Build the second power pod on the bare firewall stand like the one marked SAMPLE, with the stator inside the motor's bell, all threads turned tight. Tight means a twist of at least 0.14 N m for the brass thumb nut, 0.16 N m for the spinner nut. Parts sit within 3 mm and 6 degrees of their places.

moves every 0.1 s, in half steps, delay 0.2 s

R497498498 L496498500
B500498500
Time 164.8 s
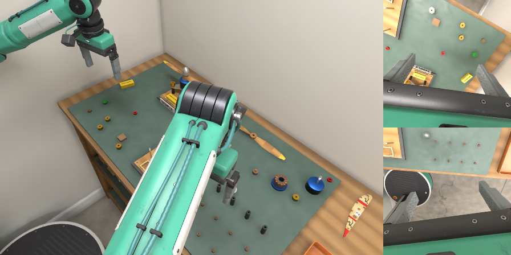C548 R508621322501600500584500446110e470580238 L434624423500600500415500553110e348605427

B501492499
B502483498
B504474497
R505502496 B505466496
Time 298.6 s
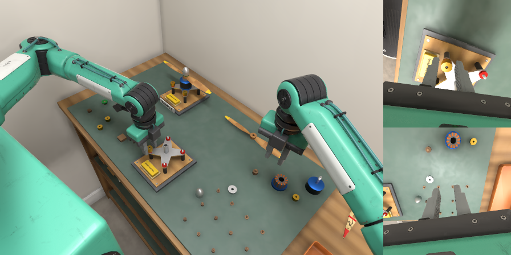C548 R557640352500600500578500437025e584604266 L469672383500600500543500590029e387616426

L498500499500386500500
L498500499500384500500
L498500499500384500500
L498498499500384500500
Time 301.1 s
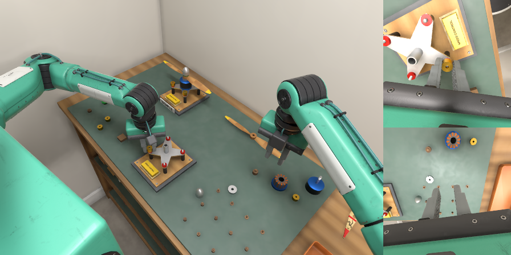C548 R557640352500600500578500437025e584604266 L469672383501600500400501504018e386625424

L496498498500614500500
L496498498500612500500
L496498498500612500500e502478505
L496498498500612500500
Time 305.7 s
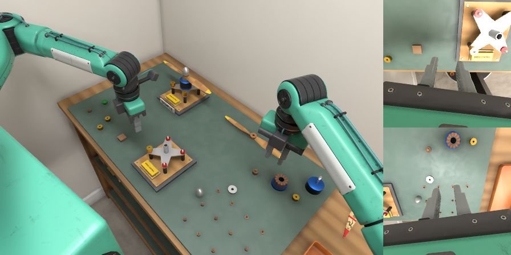C548 R557640352500600500578500437025e584604266 L454657398501600500567499426033e363598425

L430536566502414501500
L431540564502414501500
L433544565500414500500
L434548563500416500500
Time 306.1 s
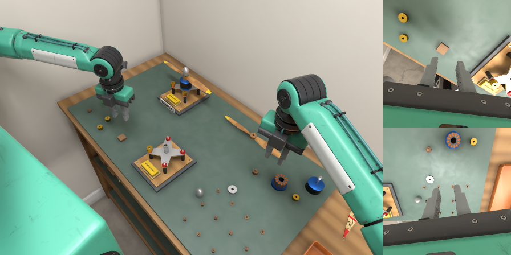C548 R557640352500600500578500437025e584604266 L440664412501600500598499479033e345600419

L437550561502424501500
L442550556502434501500
L458544542500452500500e477504487
L473534524500468500500
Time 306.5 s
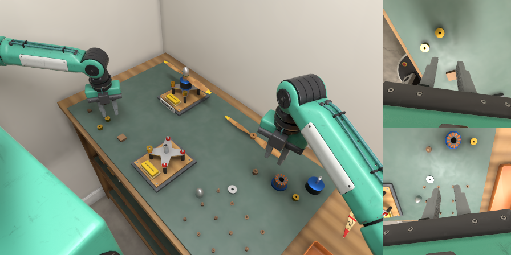C548 R557640352500600500578500437025e584604266 L426674426501600500593500536033e334603413

L488516510502484501500
L495504502
hold
L499498497500500500500
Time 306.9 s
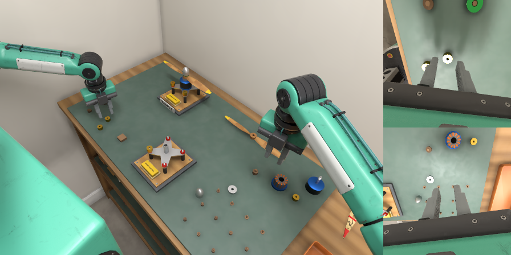C548 R557640352500600500578500437025e584604266 L421680431501600500584500554033e332603412

L501500498
L501512498
L501524498
L499530497
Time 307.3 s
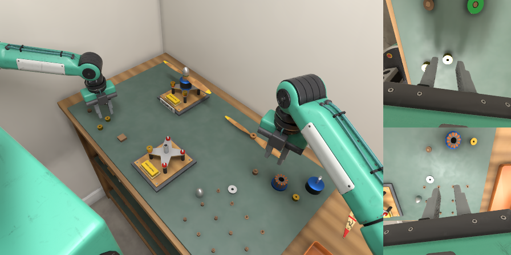C548 R557640352500600500578500437025e584604266 L421681431500600500584500554033e333603413

L499530497
L499522497
L501510498
L501502498
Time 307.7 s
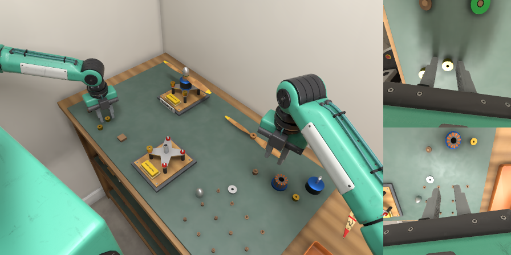C548 R557640352500600500578500437025e584604266 L421687431500600500584500554033e334605413

hold
L499500497500500500467
hold
hold
hold
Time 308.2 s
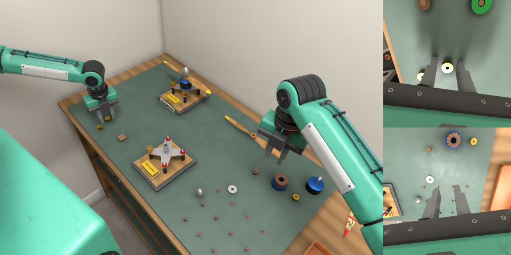C548 R557640352500600500578500437025e584604266 L421688431501600500584500554019e334605413

hold
hold
L502490496500486500500
L509478491500468500500
L524466483500448500500
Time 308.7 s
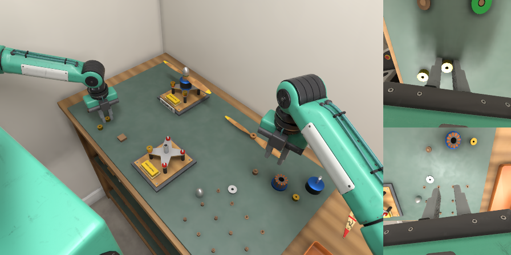C548 R557640352500600500578500437025e584604266 L421687431500600500582500557018e334605413

L541460471500434500500e531496518
L554458462500422500500e544494524
L564456455500416500500
L570460452499412502500
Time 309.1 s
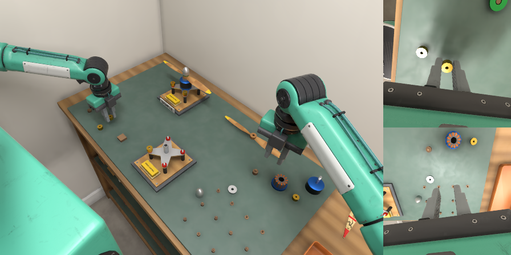C548 R557640352500600500578500437025e584604266 L429680426501600500549500587018e338604416

L570462452499412502500
L570464452500412500500
L570464452501410498500e575496525
L571466450500410500500
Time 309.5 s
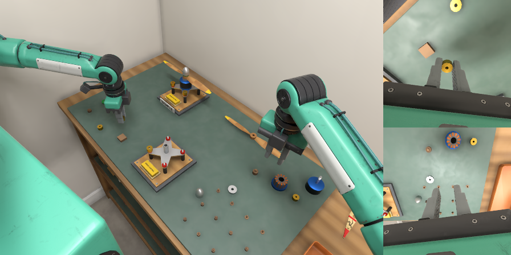C548 R557640352500600500578500437025e584604266 L443673416500600500489500599018e351605421

L571470450500412500500
L573472451500412500500
L571474450500412500500
L572474448500412500500e590498511
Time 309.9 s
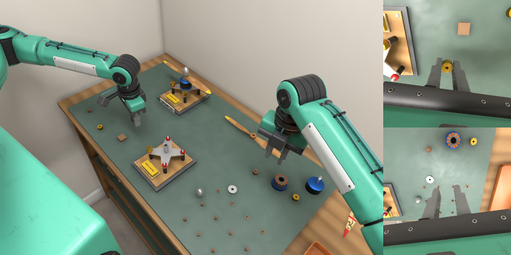C548 R557640352500600500578500437025e584604266 L458666407500600500432500574018e368605426

L572476448501412498500
L574478449501410498500
L574482449500410500500
L574486449500412500500
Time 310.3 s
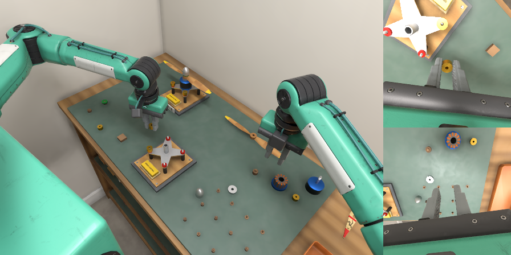C548 R557640352500600500578500437025e584604266 L474662396500600500402500519018e387605427

L574492449501414498500e593504487
L571504450501420498500
L565516454501430498500
L544526468501448498500
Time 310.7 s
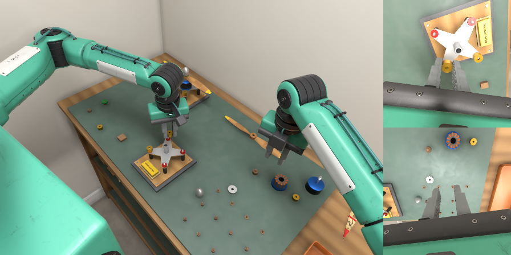C548 R558640352500600500578500437025e584604266 L490660386500600500409500460018e406607425

L521526484501466498500
L504516495500482500500
L499506497
L496500498
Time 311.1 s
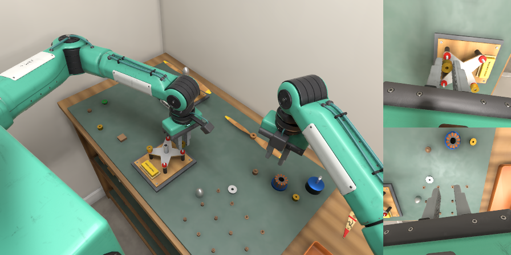C548 R558640352500600500578500437025e584604266 L496665382500600500423500436018e413611423

hold
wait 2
L497508501
L497518501
L497522501
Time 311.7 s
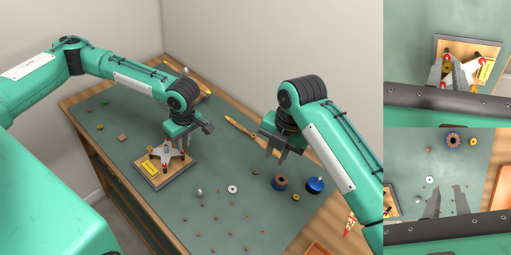C548 R558640352500600500578500437025e584604266 L496666382500600500423500436018e413611423

L498518499
L498512499
L498510499
L498508499
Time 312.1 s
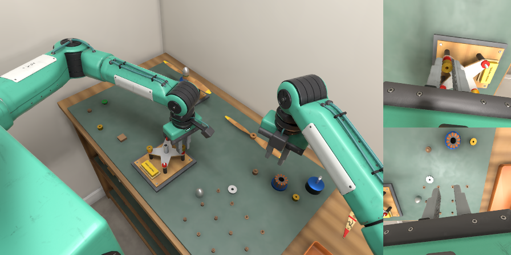C548 R558640352500600500578500437025e584604266 L496670382500600500423500436018e413613422

L496508498
hold
hold
L498504499498546499500e499492502
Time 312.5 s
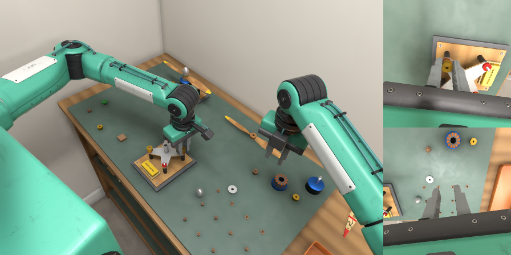C548 R557640352500600500578500437025e584604266 L496672382500600500423500436018e413614422

L496504498498592499500
L496502500500616500500
L496502500500618500500e501484503
L497502501500618500500
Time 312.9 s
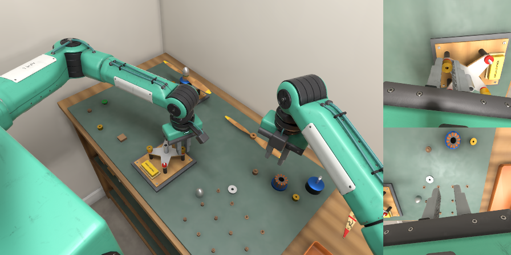C548 R557640352500600500578500437025e584604266 L496672382500600500404500472017e413612423

L497502501500618500500
L497502501500618500500
L497502501500618500500e502488501
L497502501500618500500
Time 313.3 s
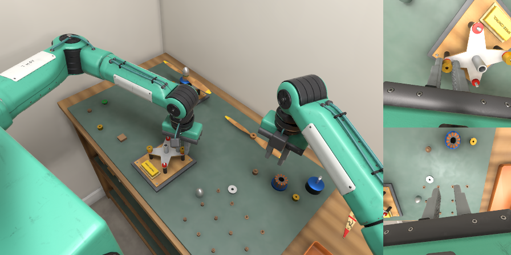C548 R557640352500600500578500437025e584604266 L496672382500600500415500552017e413609423

L497502501500618500500e502486501
L497502501500618500500
L497502501500618500500
L497502501500618500500e504486500
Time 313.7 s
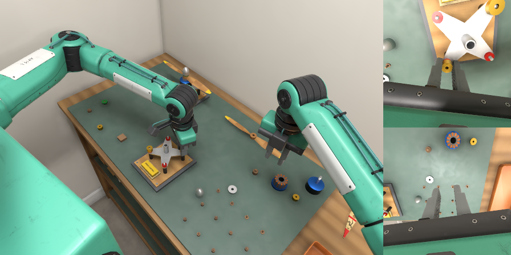C548 R557640352500600500578500437025e584604266 L496672382501600500481500598017e413606423

L497502501500618500500
L499502502500618500500
L499502502500618500500
L499502502500618500500e504488500
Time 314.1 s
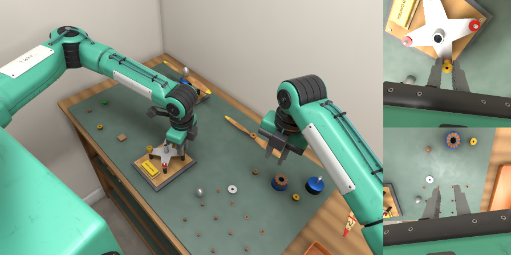C548 R558640352500600500578500437025e584604266 L496672382501600500560500580017e414604423

Re500498500 L498502499502618501500
L498502499502618501500
L498502499500618500500
L498502499500616500500
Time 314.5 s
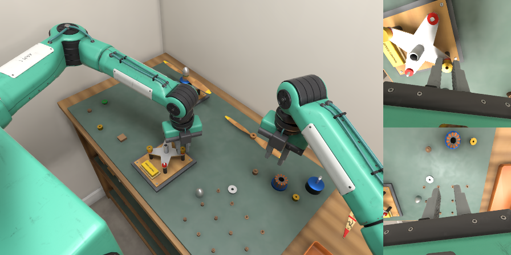C548 R558640352500600500578500437025e584604266 L496672382500600500600500509017e414600423

L498502499500616500500
L498502499500618500500
L498502499500618500500
L498502499500616500500e502492501
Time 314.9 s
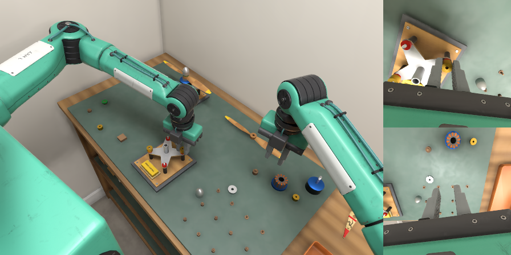C548 R557640352500600500578500437025e584604265 L496672382501600500573500432017e415600423

Re500498504 L498502499500608500511
L497502501500570500500
L497498501500530500500
hold
